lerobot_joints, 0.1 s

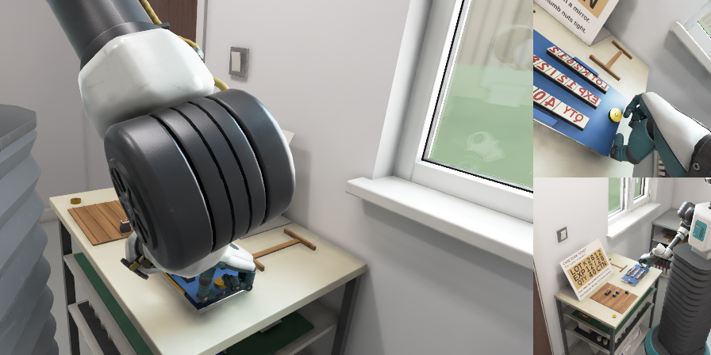R joints -54 29 112 -25 -55 101, 118 -426 25, 0 0 -100, 46 -89 0, 19, tips 17 23 107, 17 71 108, 6 43 74, -10 40 66, -22 39 59. Torso joints 461. Base. Camera -436 -324 458, 91 -26 -33, -24 -97 11
{"j1.pos": -53.9, "j2.pos": 28.7, "j3.pos": 111.8, "j4.pos": -25.4, "j5.pos": -55.1, "j6.pos": 101.4, "grip.pos": 20, "thumb_x.pos": 17.1, "thumb_y.pos": 22.9, "thumb_z.pos": 106.7, "index_x.pos": 16.9, "index_y.pos": 70.6, "index_z.pos": 107.5, "middle_x.pos": 6.3, "middle_y.pos": 43.3, "middle_z.pos": 74.2, "ring_x.pos": -9.9, "ring_y.pos": 40.3, "ring_z.pos": 65.6, "little_x.pos": -21.7, "little_y.pos": 39.3, "little_z.pos": 59.4, "t1.pos": 461.1, "forward.pos": 0.0, "left.pos": 0.0, "turn_left.pos": 0.0}

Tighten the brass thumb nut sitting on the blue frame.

{"j1.pos": -53.9, "j2.pos": 31.2, "j3.pos": 110.8, "j4.pos": -25.1, "j5.pos": -49.7, "j6.pos": 97.3, "grip.pos": 21, "thumb_x.pos": 17.1, "thumb_y.pos": 22.8, "thumb_z.pos": 106.7, "index_x.pos": 16.9, "index_y.pos": 70.7, "index_z.pos": 107.6, "middle_x.pos": 6.2, "middle_y.pos": 43.6, "middle_z.pos": 74.1, "ring_x.pos": -10.1, "ring_y.pos": 40.2, "ring_z.pos": 66.1, "little_x.pos": -21.3, "little_y.pos": 39.5, "little_z.pos": 59.7, "t1.pos": 461.1, "forward.pos": 0.2, "left.pos": 0.0, "turn_left.pos": 0.0}
